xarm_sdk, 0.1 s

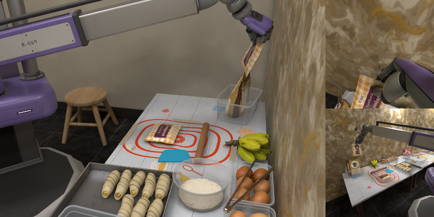R 360 886 327, -33 35 -88, 77 64 -4, 1, tips 13 35 122, 24 51 120, 7 51 124, -8 29 65, -17 31 56. Camera 1119 85 589, -79 43 -44, 49 87 -3
arm.set_servo_cartesian([360.0, 886.0, 326.9, -177.6, -28.8, 128.8])
arm.set_gripper_position(5)
arm.move_thumb(13.1, 35.2, 122.1)
arm.move_index(23.6, 50.8, 119.6)
arm.move_middle(6.5, 50.6, 124.0)
arm.move_ring(-7.9, 28.6, 64.8)
arm.move_little(-16.6, 31.1, 56.5)

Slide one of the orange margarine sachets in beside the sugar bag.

arm.set_servo_cartesian([369.6, 897.4, 326.8, -180.1, -30.1, 122.0])
arm.set_gripper_position(0)
arm.move_thumb(16.1, 49.1, 117.1)
arm.move_index(22.5, 47.3, 118.4)
arm.move_middle(5.4, 41.9, 119.7)
arm.move_ring(-8.0, 28.6, 63.1)
arm.move_little(-16.1, 31.0, 57.8)
